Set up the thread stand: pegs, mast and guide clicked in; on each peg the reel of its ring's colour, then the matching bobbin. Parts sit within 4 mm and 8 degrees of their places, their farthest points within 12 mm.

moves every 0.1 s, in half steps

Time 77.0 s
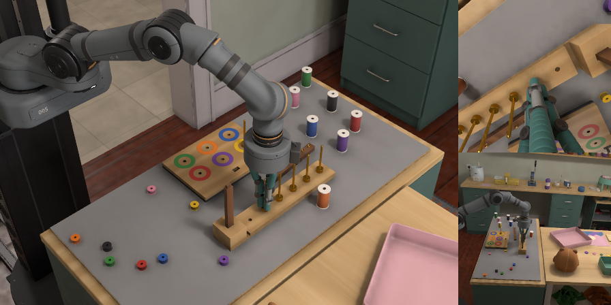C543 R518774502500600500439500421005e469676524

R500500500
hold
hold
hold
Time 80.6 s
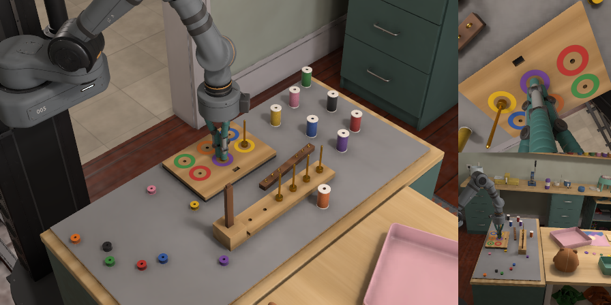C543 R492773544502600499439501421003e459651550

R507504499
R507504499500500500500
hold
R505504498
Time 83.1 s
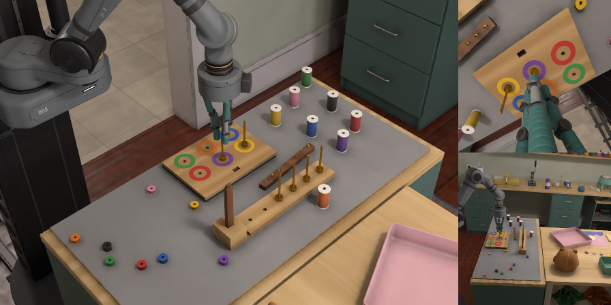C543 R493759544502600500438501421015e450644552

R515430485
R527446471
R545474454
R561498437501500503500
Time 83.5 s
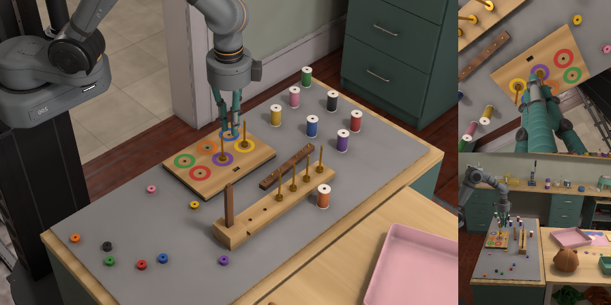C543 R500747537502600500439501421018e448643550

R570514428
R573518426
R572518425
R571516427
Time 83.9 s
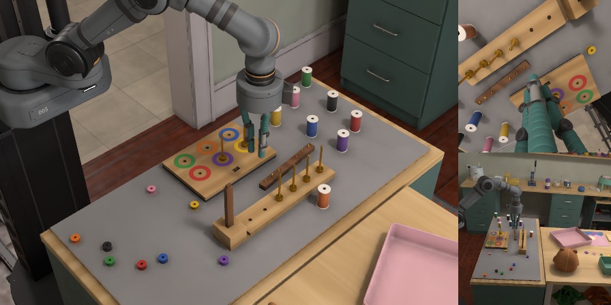C543 R514750523500600500439500421018e461656539

R567516434498498499500
R558514442
R539512460
R521508477
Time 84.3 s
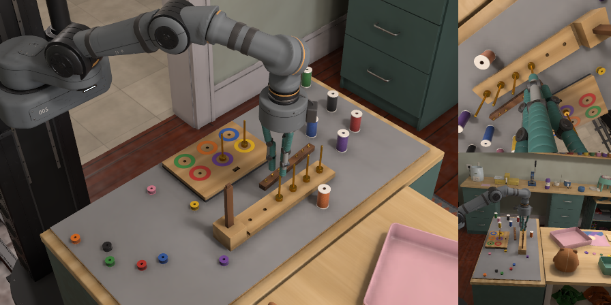C543 R526753510500600500439500421018e471675531

R512502490
hold
hold
hold
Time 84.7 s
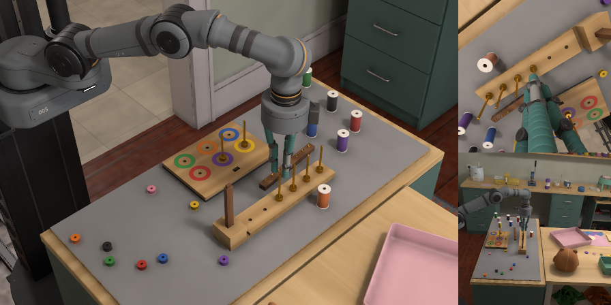C543 R527753509500600500439500421018e472677531

R496510503502502501500
R494524503
R496546500
R500560500
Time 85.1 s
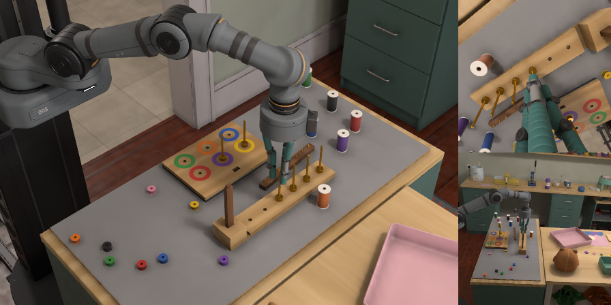C543 R526760510500600500439500421018e472677530

R500568500
R500564500
R501544498
R501524498501500498482
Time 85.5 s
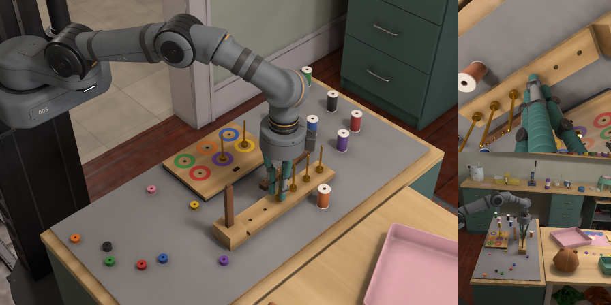C543 R526772510500600501439500421018e474682530

R500512500
R500508500
hold
hold
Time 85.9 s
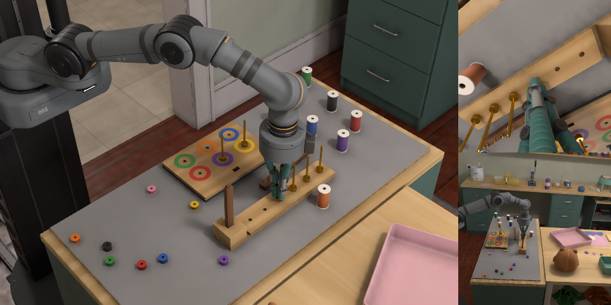C543 R526773510500600501438501421004e474683529

R500488500
R499472502
R497446505
R492428514
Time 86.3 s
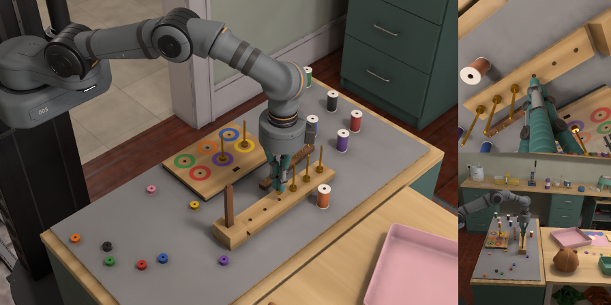C543 R526765511501600501439501421003e472679530

R480430537
R467444562499500502500
R459460582
R453472593
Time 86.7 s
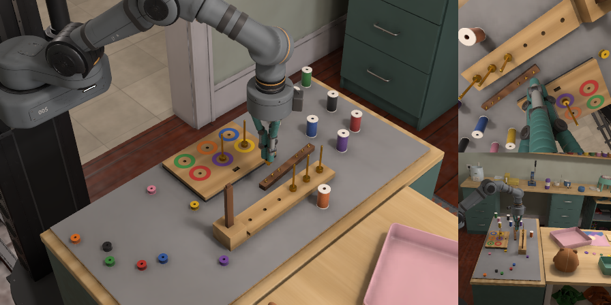C543 R519754525501600500439501421003e466662538

R449476595
R449478595
R448478594
R450478594
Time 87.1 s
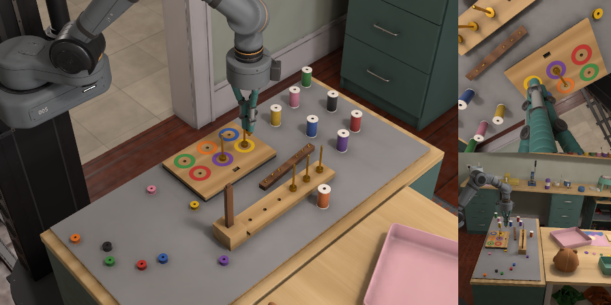C543 R508749546501600500439501421003e456649551

R457486581
R466500568
R473532556
R476560549
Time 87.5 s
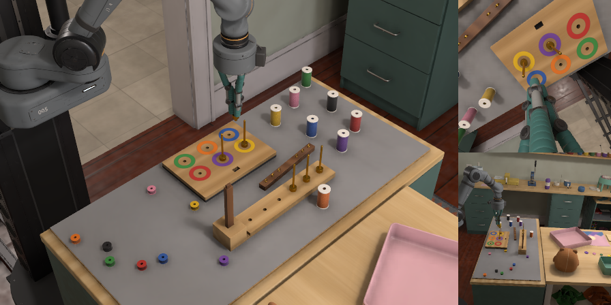C543 R500752560500600500439500421003e452645560

R477574542
R479572539
R485554528
R492532516
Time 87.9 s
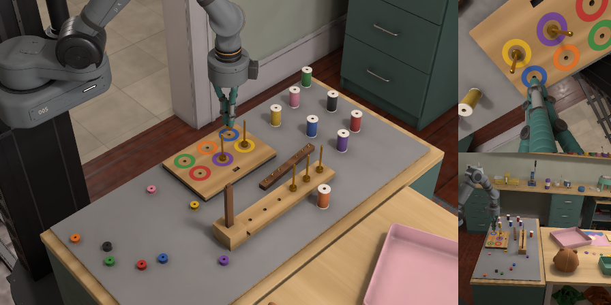C543 R497766568500600500438500421003e457648565

R496514507
R499504502
hold
hold
R498508499
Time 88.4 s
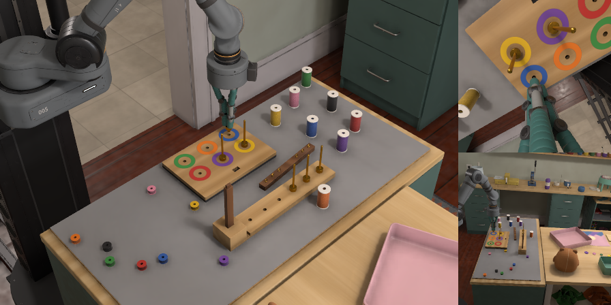C543 R496767568500600501439500421003e458649565

R497516501
R500520500
R500520500
R500522500
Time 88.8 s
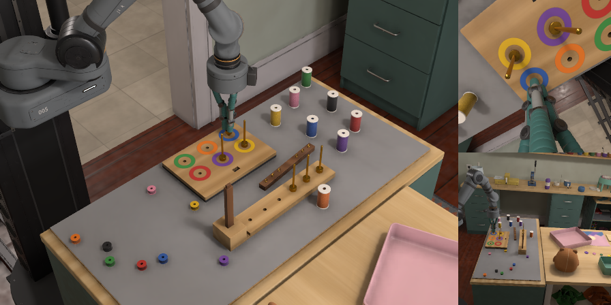C543 R496771568500600500439500421003e460651566

R500528500
R499536502500500500500
R497536501
R497534501
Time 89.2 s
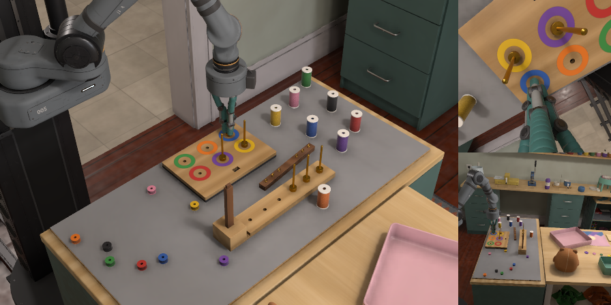C543 R496773568502600500438501421003e462652566

hold
hold
R499524502
R499516502
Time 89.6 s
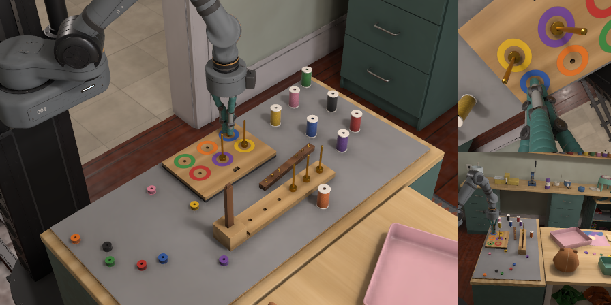C543 R496773568502600500438501421003e462652566

R499506502
R499498502
R499496502
hold
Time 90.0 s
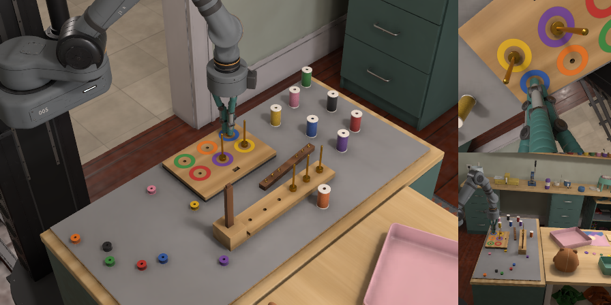C543 R496773568500600500438500421003e461652566

hold
R497496501500500500510
R497496501500500500509
hold
hold
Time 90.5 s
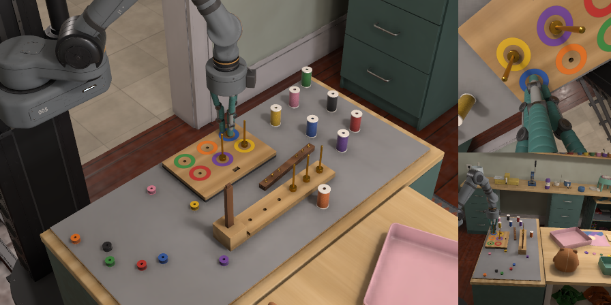C543 R496773568501600500438501421015e461651566

hold
hold
hold
R500488500
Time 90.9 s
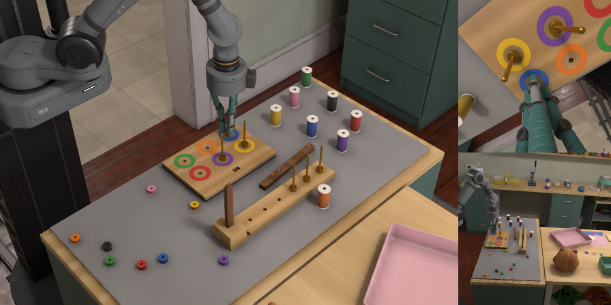C543 R496772568500600500438500421015e461651566

R503472499
R500448500
R500430500
R501420498
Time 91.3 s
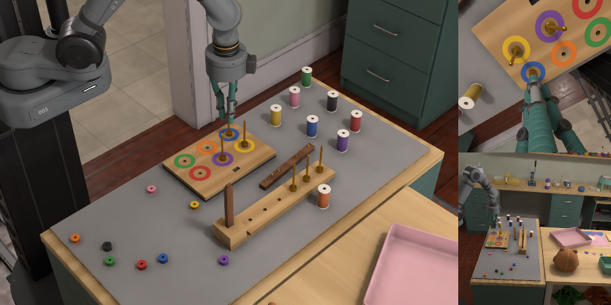C543 R496760568501600500439501421015e454646565

R505420496499498502509
R514438482495496502500
R527464467488494501500
R543492444484490500500
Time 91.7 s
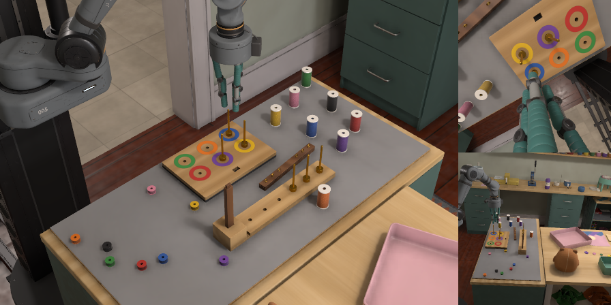C543 R499748564501600496441498420024e449643565

R557510426479486500500
R565512417476484498500
R567506413474484498500
R568502411474484498500
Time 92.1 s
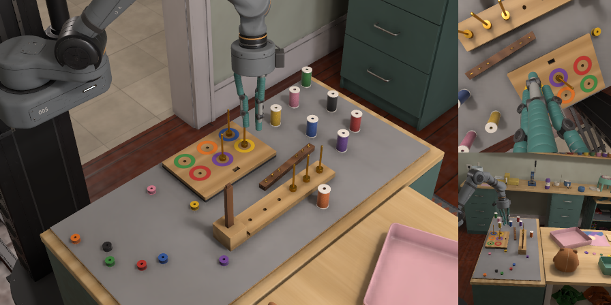C543 R512750547502598480450484415024e459650562

R568500411474484498500
R568500411474484498500
R568500414474482498500
R566500419474484498500
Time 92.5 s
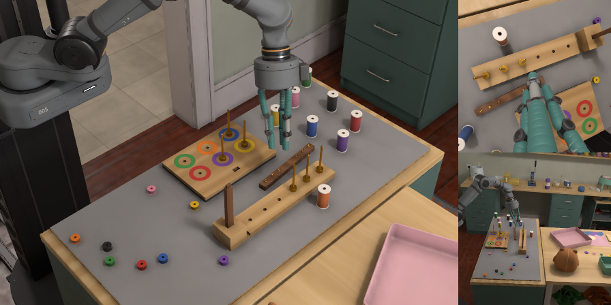C543 R528750526506592461462466414024e468659559

R556500428477486497500
R542500447483488498500
R526498468490492497500
R512498486495496497500
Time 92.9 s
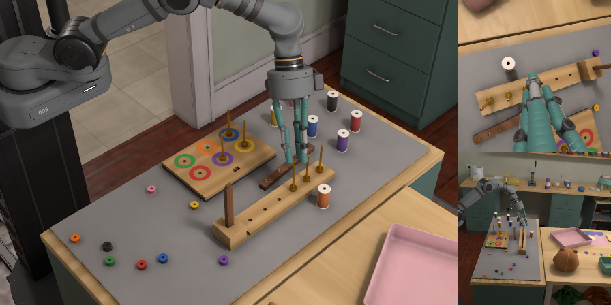C543 R536750516510587452467457416024e473666556

hold
R502500501
R502500501
R502502501
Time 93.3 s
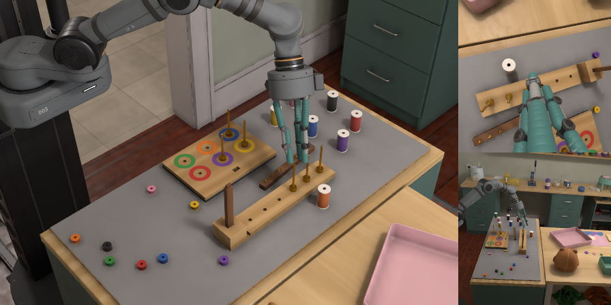C543 R536750515511587452467457416024e473667556

R500512500
R500526500
R501548498
R503564499
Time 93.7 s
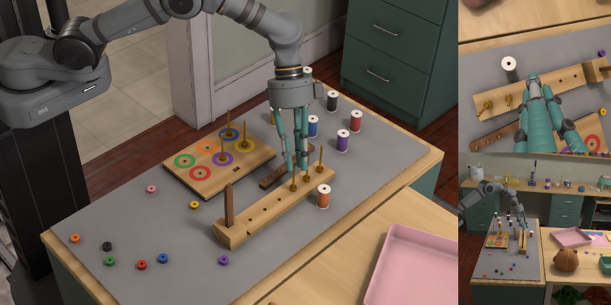C543 R536758515510587451467457416024e475669556

R500572500
R499566502
R499548502
R502528501500500500476
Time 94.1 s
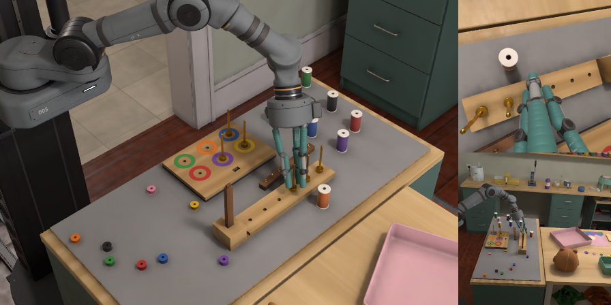C543 R537770515510587451467457416024e478676556

R500514500
R500506500
R500502500
hold
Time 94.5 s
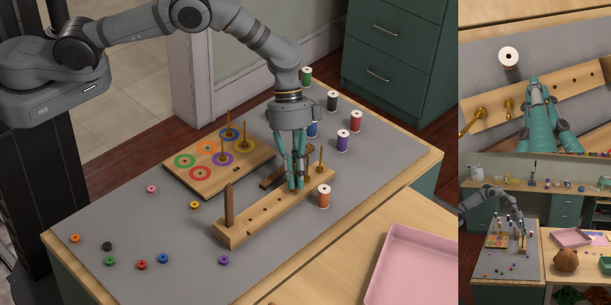C543 R537772515510587451467457416009e479677556

hold
hold
hold
hold
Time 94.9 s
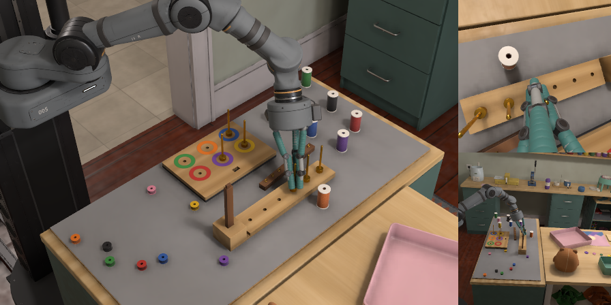C543 R537772515510587451467457416008e479677556

R500486500
R500470500
R495452502
R482446504
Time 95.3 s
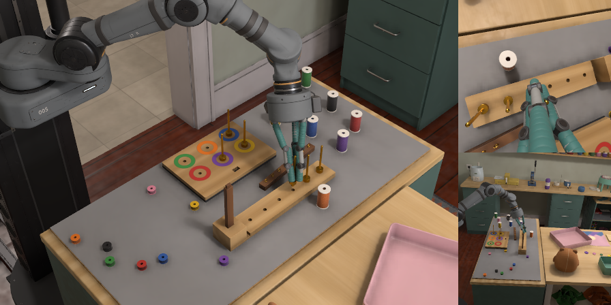C543 R536764516511587451467457416008e477673556

R459464510
R435492515
R414512520e466444516
R403518525
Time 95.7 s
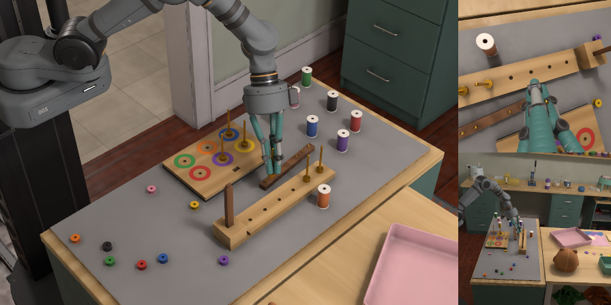C543 R521763519512587451467457416008e470661558

R394514530
R388510527
R388506524
R392506524
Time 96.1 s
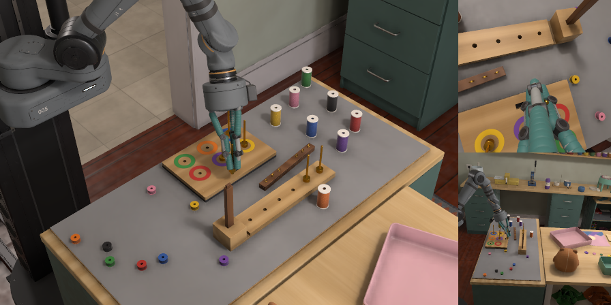C543 R497764525512586451467457416008e460651561

R401506524
R413506519
R437504512
R463504505
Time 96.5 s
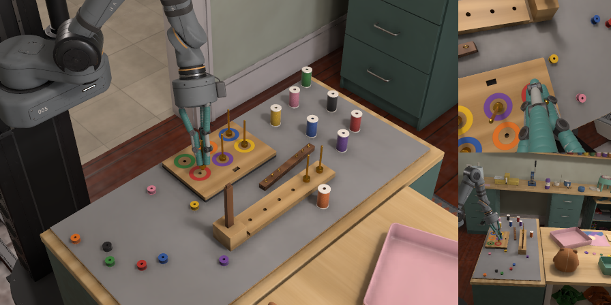C543 R482765529512587451467457416008e454646563

R483504502
hold
hold
hold
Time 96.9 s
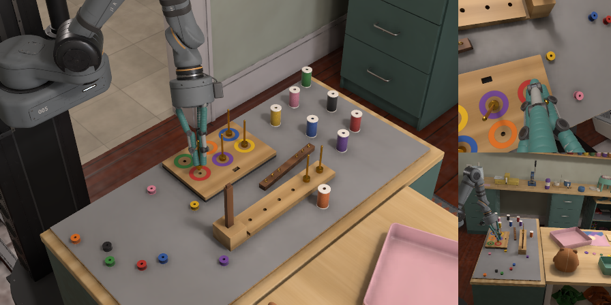C543 R480766530510587451467457416008e453646564

R501502498501500498500
R502504501500500496500
R500504500500500496500
R500504500502500496500
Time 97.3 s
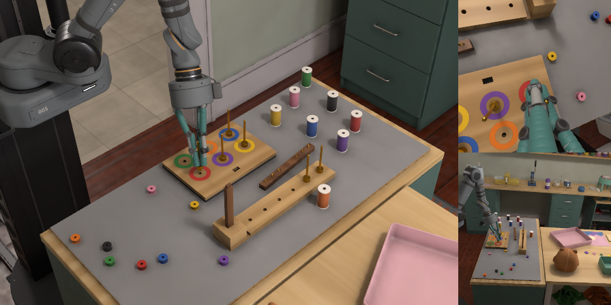C543 R480766530513586451466458416008e454646563

R500508500
R500512500
R500516500
R500518500
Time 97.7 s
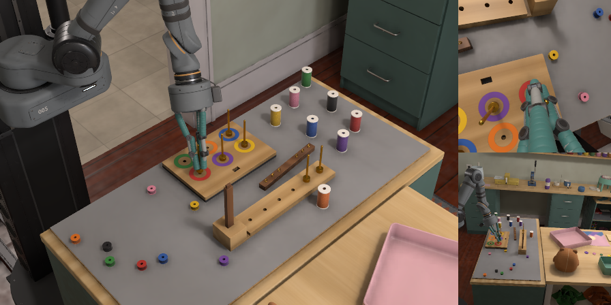C543 R480769529513587452466458416008e455648563

R500522500
R501526498
R501532498
R501532498
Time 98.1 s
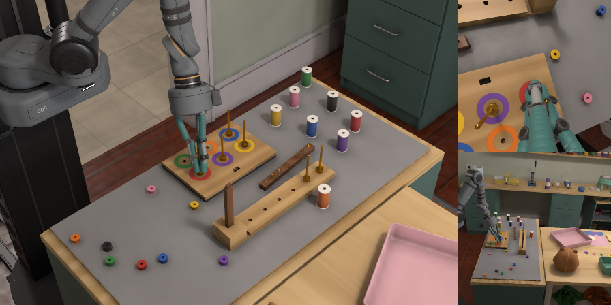C543 R480771529514586451465458416008e458650563

R501534498
R505504498500500500500
hold
R505504498500500500500
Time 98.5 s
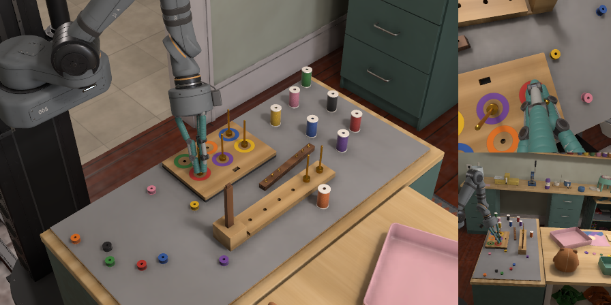C543 R480771529513586452465458416008e457650563

hold
hold
hold
R504502497
R503500499
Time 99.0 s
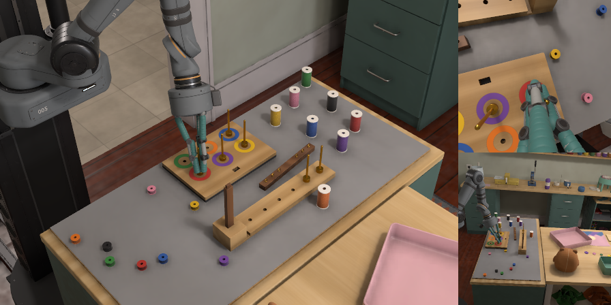C543 R480771529513586452465458416008e457650563

R503498499
R502496501
hold
R501496503
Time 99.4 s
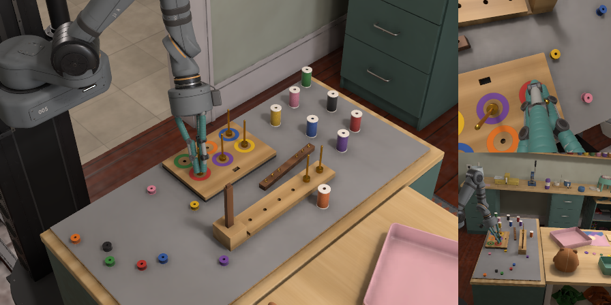C543 R480771529514586452465458416008e457650563

hold
hold
R502496501500500500512
hold
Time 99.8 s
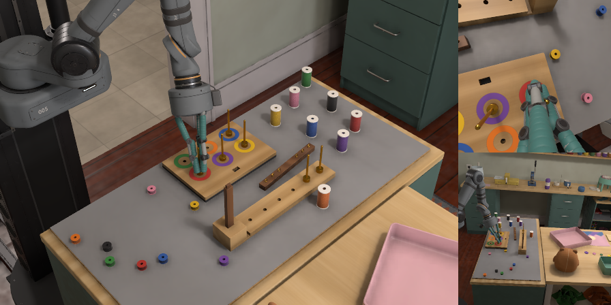C543 R480771529513586451465458416011e457650563

hold
hold
hold
hold
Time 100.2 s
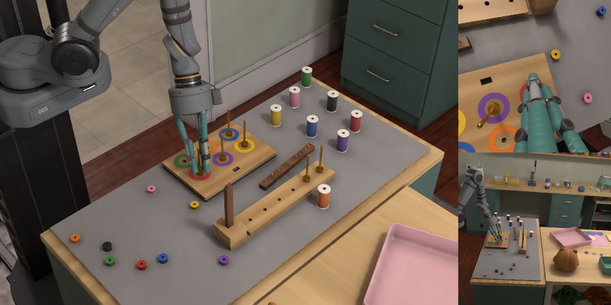C543 R480771529514586451465458416022e457649563

hold
hold
R499488502
R500470500
R500446500
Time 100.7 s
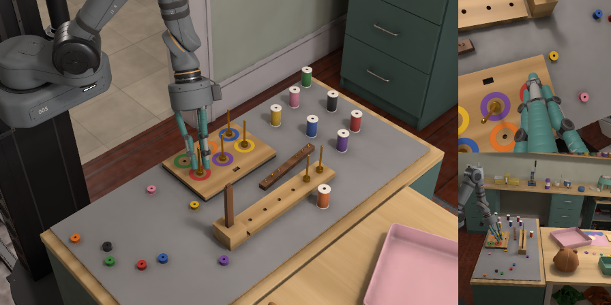C543 R480766529514586452465458416022e454647563

R503428499500500500503
R515424497
R534432495
R565456494
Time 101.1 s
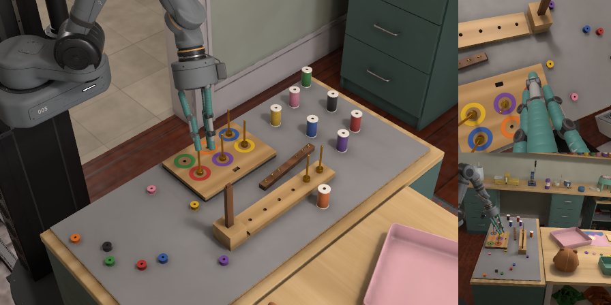C543 R484752529514587452465459416025e442639563

R592480492498500504500
R608496489
R612500489
R610500488
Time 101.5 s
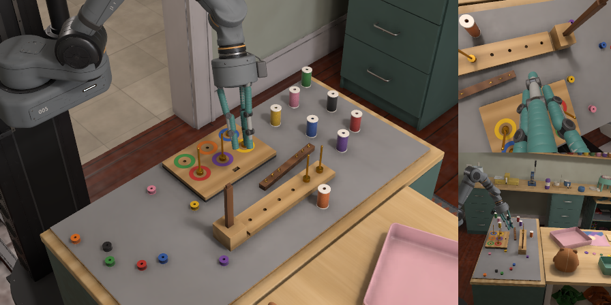C543 R509749527512587452466458416025e454645563

R610502488498498499500
R613502488497498501500
R613502488
R601502488
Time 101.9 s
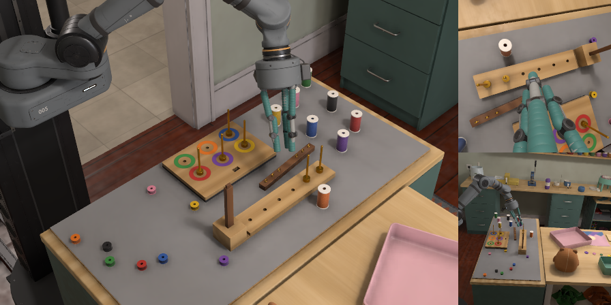C543 R532750525510587452467457416025e469660562

R589500491
R567500493498498499500
R547500493
R525500495
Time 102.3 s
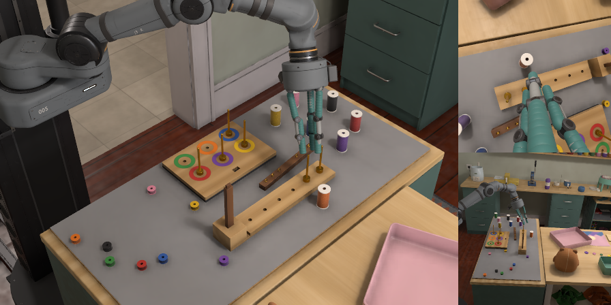C543 R545750523510587452467457416025e479676562

hold
hold
hold
hold
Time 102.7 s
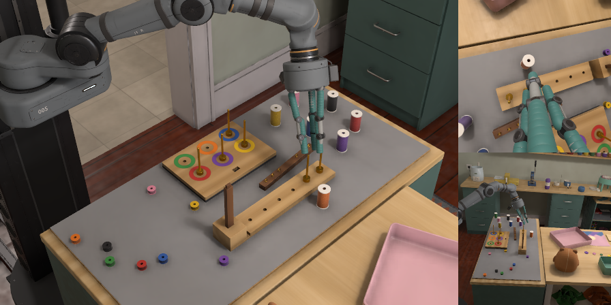C543 R545750523511587451467457416025e479677562

R501512498
R501528498
R500550500
R500566500
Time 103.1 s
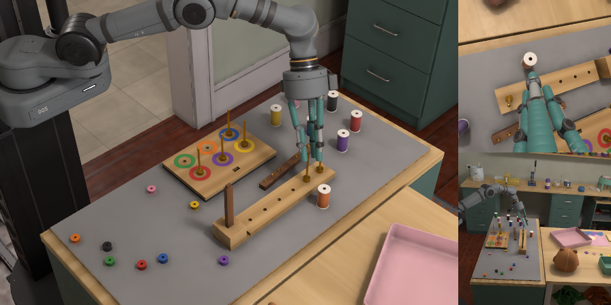C543 R545758523511587451467457416025e480679562

R500572500
R500566500
R500548500
R500528500501500498475
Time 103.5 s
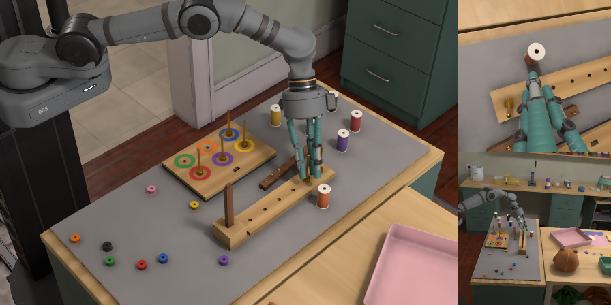C543 R545770523511586451467456416025e482686562

R500512500
R500506500500500500500
hold
hold
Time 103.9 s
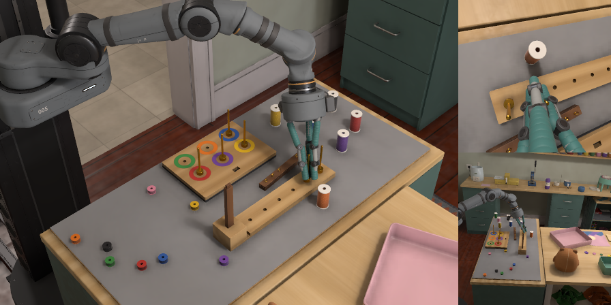C543 R545771523511586451467457416009e482686562

hold
R501488498
R498474499
R492452502
